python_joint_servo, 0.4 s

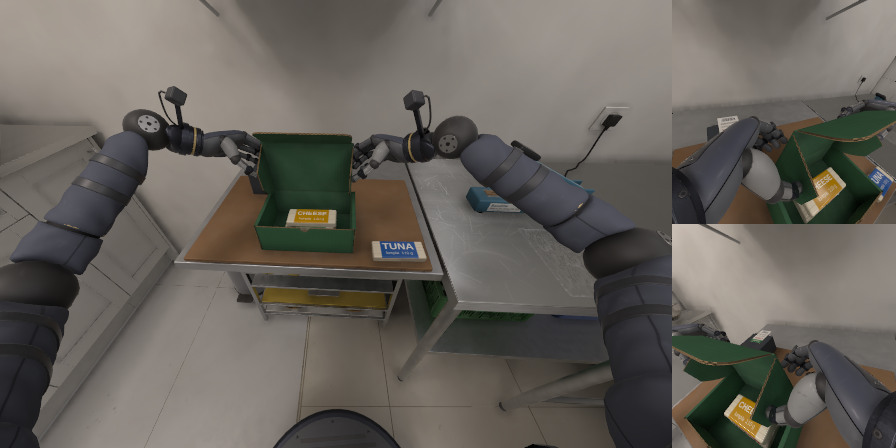R joints 77 46 -63 97 84 -48 59, 620 -76 988, -2 77 -64, 100 8 6, 61, tips 15 8 124, 21 84 125, 4 84 125, -12 85 121, -27 83 111. L joints 71 39 -44 75 102 -67 22, 645 142 989, -21 -74 -65, -95 32 -6, 61, tips 15 -8 124, 21 -84 126, 4 -84 125, -12 -85 122, -27 -87 110. Torso joints 542. Base. Head -3 43. Camera 133 -5 1259, 73 -4 -68, -6 -100 0
right.servo_j([1.351, 0.794, -1.095, 1.688, 1.465, -0.830, 1.038])
right.gripper.move(0.061)
right.move_thumb(0.015, 0.008, 0.124)
right.move_index(0.021, 0.084, 0.125)
right.move_middle(0.004, 0.084, 0.125)
right.move_ring(-0.012, 0.085, 0.121)
right.move_little(-0.027, 0.083, 0.111)
left.servo_j([1.233, 0.683, -0.773, 1.304, 1.774, -1.161, 0.383])
left.gripper.move(0.061)
left.move_thumb(0.015, -0.008, 0.124)
left.move_index(0.021, -0.084, 0.126)
left.move_middle(0.004, -0.084, 0.125)
left.move_ring(-0.012, -0.085, 0.122)
left.move_little(-0.027, -0.087, 0.110)
torso.move(0.542)
base.move(0.000, 0.000, 0.000)
head.move(-0.061, 0.750)

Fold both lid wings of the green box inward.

right.servo_j([1.297, 0.811, -1.089, 1.743, 1.508, -0.754, 0.822])
right.gripper.move(0.060)
right.move_thumb(0.016, 0.009, 0.124)
right.move_index(0.021, 0.085, 0.125)
right.move_middle(0.004, 0.085, 0.125)
right.move_little(-0.028, 0.087, 0.109)
left.servo_j([1.146, 0.696, -0.719, 1.378, 1.825, -1.150, 0.180])
left.move_thumb(0.017, -0.008, 0.124)
left.move_ring(-0.013, -0.085, 0.122)
torso.move(0.540)
